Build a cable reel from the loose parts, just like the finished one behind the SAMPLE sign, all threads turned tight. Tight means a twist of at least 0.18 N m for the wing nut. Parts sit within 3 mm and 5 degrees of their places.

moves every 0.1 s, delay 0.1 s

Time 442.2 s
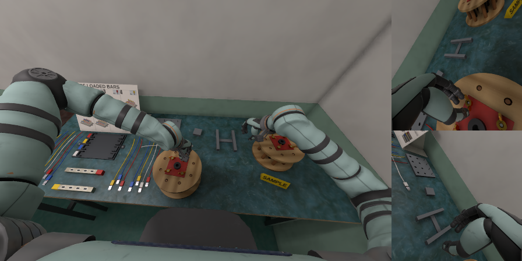C550 R556606338500600500470500596026t513520604i520559605m506558605e615588269 L488624321489597478458475413016t512475604i520447605m505446605e419537314 E503549

L498499498500446501500
L499503498501467501500
L499513498500502501500
L500513500500531500500
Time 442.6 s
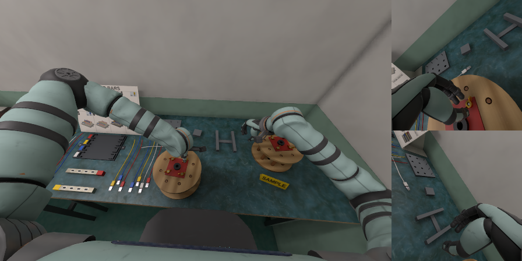C549 R556608338500600500470500596026t513520604i520559605m506558605e614589268 L488626321507597476525476406016t512475604i520447605m505446605e428538317 E503549

L500506499500548500500
L500500498500555500500e477500494
L500499498500557500500
L501499497500558500500
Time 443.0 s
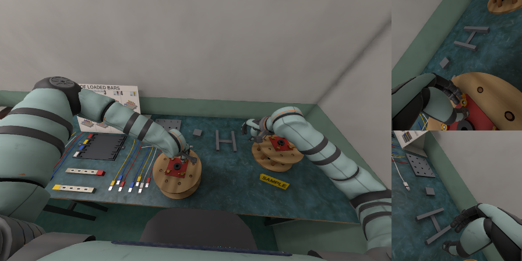C550 R556608338500600500470500596026t513520604i520559605m506558605e615588268 L488630321491597477465475410017t512475604i520445606m505446605e421542314 E503549

L502498497500558500500
L502498497499555500500i500503499
L501499498500551500500
L500499499500549499500i500503499e500508501
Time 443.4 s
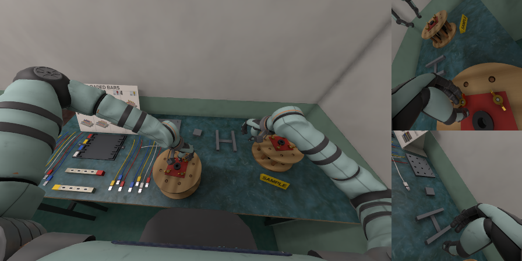C550 R556607338500600500470500596026t513520604i520559605m506558605e615588268 L488630321476597491409474468017t512475604i520445606m505446605e420535314 E503549

L500498498500551500500i500503499
L499498496500556500500
L498498496500559500500
L498499496499559500500i499504499e512519504
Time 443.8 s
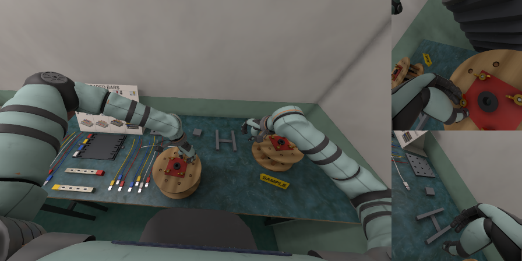C550 R556607338500600500470500596026t513520604i520559605m506558605e615588268 L489629322477597511413475541016t512475604i520445605m505446605e420541314 E503549

L499499496500558500500e519513505
L499498497500558500500e522509505
L498498497500557500500
L497500497500553501500i500502500
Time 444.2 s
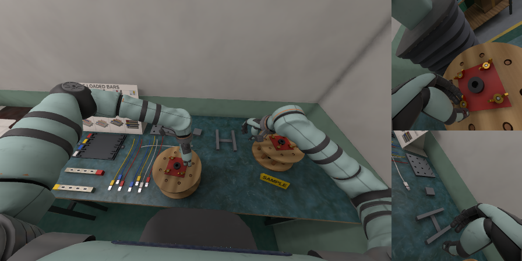C550 R556606338500600500470500596026t513520604i520559605m506558605e615588269 L489629321495597524477475594016t512475604i519447605m505446605e427547316 E503549

L497499498501533501500
L498499499501512500500i501501500
hold
hold
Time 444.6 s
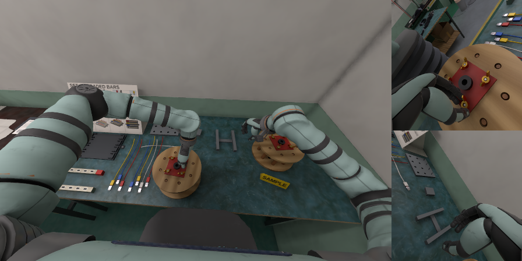C550 R556607338500600500470500596026t513520604i520559605m506558605e615588269 L489629320507597524526475593016t513475605i519448605m505446605e432548317 E503549

hold
Li501500500
L499496500500488500500
L499492500500467500500t500499500i500499500e490492499
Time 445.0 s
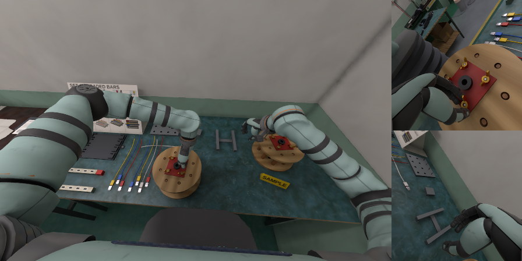C550 R556607338500600500470500596026t513520604i520559605m506558605e615588269 L489629320507597524526475593016t513475605i520448605m505446605e432548317 E503549

L500490500500452500500e485488498
L500489501500446500500e480487496
L500490501500445499500e479487495
L500494501500445499500e482487495
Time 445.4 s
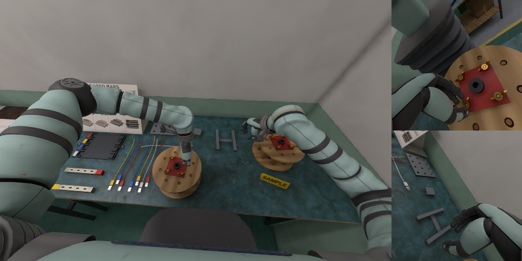C550 R556606338500600500470500596026t513520604i520559605m506558605e615588269 L489625321490597523465475590015t513475605i520447605m505446605e426543316 E503549

L500498501500445499500t500501500e486484495
L500499501500444499500
L500498501500447500500
L499499501500450500500
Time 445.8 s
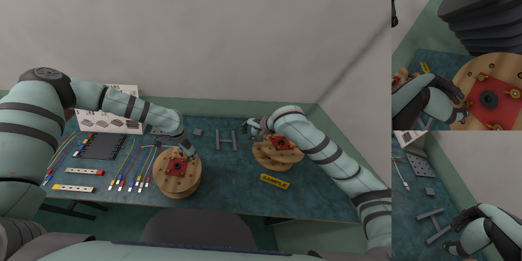C550 R556607338500600500470500596026t513520604i520559605m506558605e615588269 L489625321476597509409475533016t513475605i520447605m505446605e420536314 E503549

L499498500500452499500e502485498
L499498499500451499500e489506498
L497499500500448500500
L497498502501445499500
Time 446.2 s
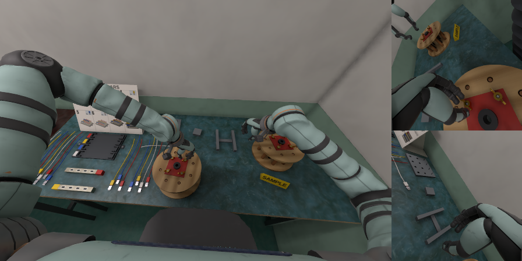C550 R556607338500600500470500596026t513520604i520559605m506558605e615588269 L488624321476597490411474463016t513475605i520447605m505446605e420529313 E503549

L497499501501443499500
L498499499500443500500
L498499498500444500500
L499499498501445500500e528497507
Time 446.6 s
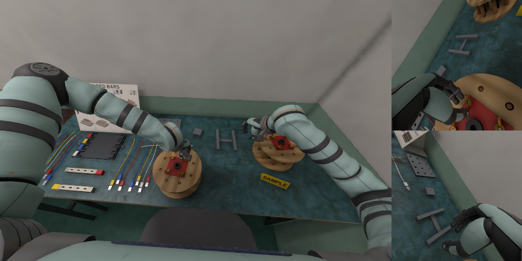C550 R556606338500600500470500596026t513520604i520559605m506558605e615587269 L488624321492597476468475409016t513475605i520447605m505446605e422535314 E503549

L499500498500452500500
L499507498500484501500
L499515499500519501500
L499511499500541500500
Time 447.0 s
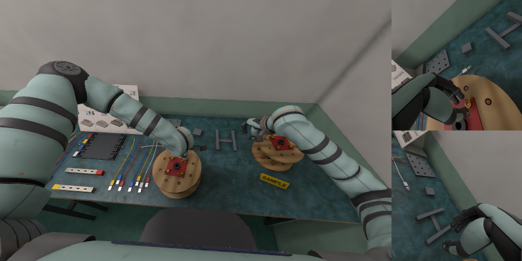C550 R556607338500600500470500596026t513520604i520559605m506558605e614588269 L488626321506597476524475406016t513475605i520447605m505446605e429535316 E503549

L499503498500552500500e477503495
L500499498500556500500
L501498498500558500500
L502498498500558500500e497484497
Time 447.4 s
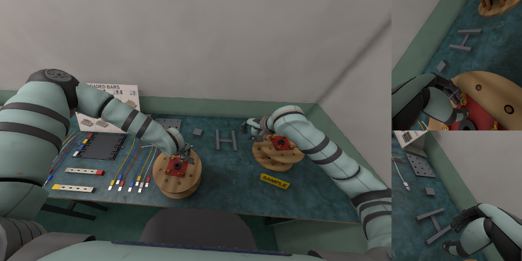C550 R556607338500600500470500596026t513520604i520559605m506558605e615588268 L488629321488597478456475414017t513475605i520445605m505446605e422538314 E503549

L502499497499557500500
L501499497499551500500i499503500
L501497499500543499500e513488501
L501498498501542499500i499503500e492517501
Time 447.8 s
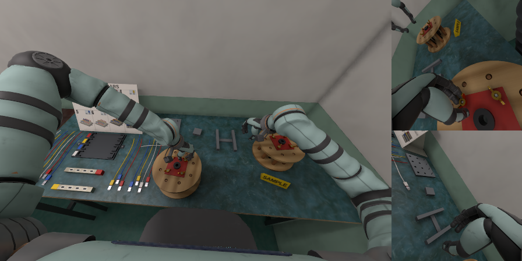C550 R556606338500600500470500596026t513520604i520559605m506558605e615587269 L488628321475597493407474475017t513475605i520445606m505446605e425528314 E503549

L499499497500549500500i500503499
L497499497499555500500i500503499
L498500496499558500500
L499498496500559500500i500504499
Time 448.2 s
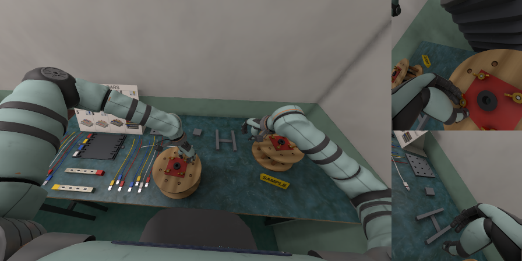C550 R556607338500600500470500596026t513520604i520559605m506558605e615588269 L488629322477597511413475543017t513475605i519445606m505446605e421539315 E503549

L499498496500559500500e519514505
L499499497500558500500i501503499e523509505
L498499497501557500500
L497498497501546500500
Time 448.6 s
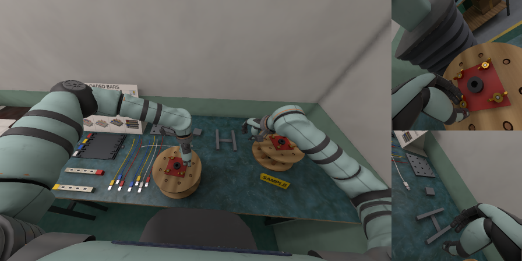C550 R556607338500600500470500596026t513520604i520559605m506558605e615588269 L489629321495597524479476595016t513475605i520447605m505446605e427546316 E503549

L498495499500506501500
L499491500500467501500
L500488501500450500500e482487497
L500489501500445499500i499500500e481483496
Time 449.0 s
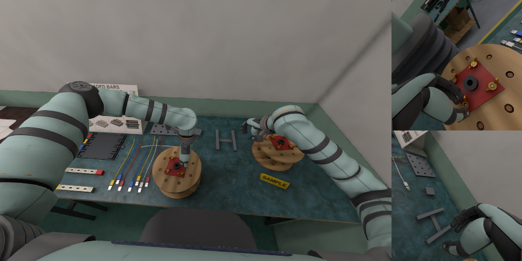C550 R556607338500600500470500596026t513520604i520559605m506558605e615588269 L489628321500597525502475597016t513476605i520448605m505446605e428546317 E503549

L500493501500444500500i500498501
L500497501500444500500
L500499501501444499500e491479496
L500498501500446499500i500499500
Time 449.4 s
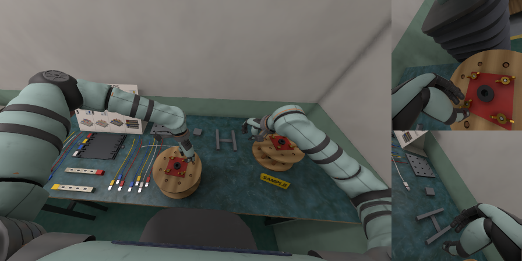C550 R556606338500600500470500596026t513520604i520559605m506558605e615588269 L489624321480597515423475558016t513476605i520447605m505446605e422538315 E503549

L499498501500451499500
L499499500500455499500
L499499499499455500500e495501499
L498498500499450500500e477523498
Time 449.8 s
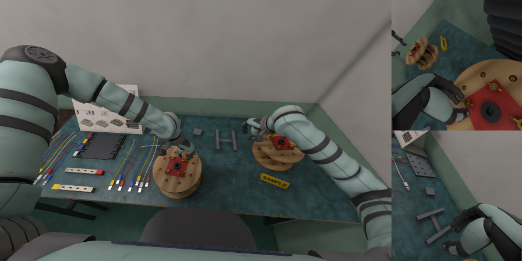C550 R556606338500600500470500596026t513520604i520559605m506558605e615588269 L488625322475597498404475489016t513476605i520446605m505446605e425525314 E503549

Re500500501 L496498502501446500500
L496500500501445499500
L498496500501444499500
L499500498500443500500
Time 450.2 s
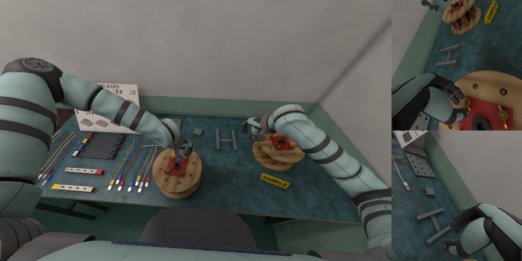C550 R557606338500600500470500596026t513520604i520559605m506558605e615587269 L488624321484597480439475425017t513476605i520446605m505446605e419533313 E503549

L499499498501444500500
L498499498501446500500e529496507
L498503498500463500500
L499511499500498501500
